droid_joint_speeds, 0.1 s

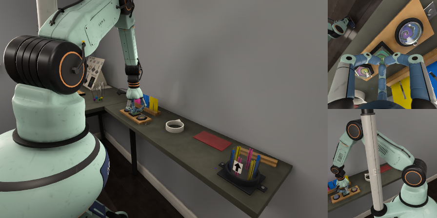R joints -61 48 98 -14 30 34, 227 464 29, 1 1 -100, 79 61 1, 12, tips 0 -14 130, 12 6 130, -12 7 130. Torso joints 273. Base. Camera 98 -463 410, 29 88 -36, 95 -31 1

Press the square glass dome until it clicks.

[0.00, 0.03, -0.01, -0.01, -0.01, 0.00, 0.91, 0.000, 0.030, -0.020, -0.045, -0.027, -0.028, 0.044, -0.032, -0.024, -0.001, 0.000, 0.000, 0.00]
